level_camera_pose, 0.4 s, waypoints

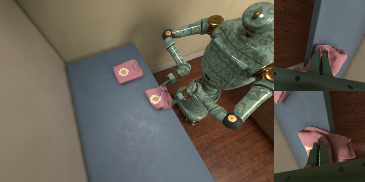R 196 914 520, -68 68 -28, 63 73 26, 5. L 252 941 368, -65 71 -28, -65 -71 -27, 5. Base. Camera 971, -2 89 46, 100 2 0
R549729380432568472563573526005 L563735342435571472435429473005 B500500500

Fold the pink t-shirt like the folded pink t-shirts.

R548727379434570473565571527007 L563735342435570472435429473022
